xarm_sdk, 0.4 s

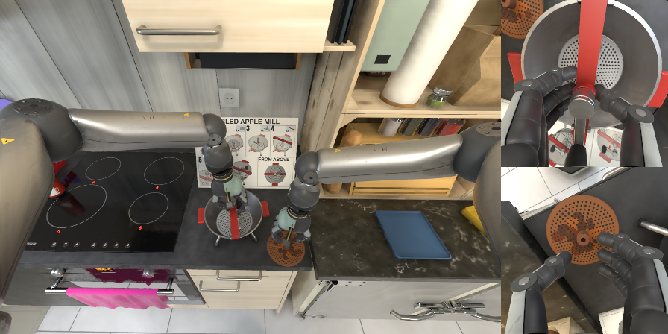R 465 -126 50, 1 3 -100, 34 94 3, 33, tips 0 -26 145, 23 24 147, 0 24 147, -23 24 147. L 545 58 104, -3 -12 -99, -14 98 -12, 18, tips 0 19 144, 23 -16 146, 0 -17 146, -23 -17 146. Base. Camera 139 -1 699, 71 0 -71, 0 -100 0
right.set_servo_cartesian([465.2, -125.6, 49.8, 178.0, -0.3, 160.1])
right.set_gripper_position(220)
right.move_thumb(0.0, -26.0, 145.3)
right.move_index(23.0, 24.4, 146.5)
right.move_middle(0.0, 24.3, 146.7)
right.move_ring(-23.0, 24.4, 146.6)
left.set_servo_cartesian([544.8, 57.8, 104.3, -173.3, -2.8, -172.3])
left.set_gripper_position(121)
left.move_thumb(0.0, 18.8, 144.1)
left.move_index(23.0, -16.4, 146.2)
left.move_middle(0.0, -16.9, 146.3)
left.move_ring(-23.0, -16.7, 146.2)
base.move(0.0, 0.0, 0.0)

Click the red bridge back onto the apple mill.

right.set_servo_cartesian([465.1, -125.4, 49.8, 178.0, -0.3, 160.1])
right.set_gripper_position(218)
right.move_thumb(0.0, -25.6, 145.2)
right.move_index(23.0, 24.5, 146.5)
right.move_middle(0.0, 23.7, 146.8)
right.move_ring(-23.0, 24.5, 146.6)
left.set_servo_cartesian([544.9, 57.8, 95.4, -173.3, -2.9, -172.3])
left.set_gripper_position(22)
left.move_thumb(0.0, 9.7, 141.1)
left.move_index(23.0, -12.3, 145.4)
left.move_middle(0.0, -11.2, 144.4)
left.move_ring(-23.0, -12.3, 144.6)
base.move(0.0, -0.1, 0.0)
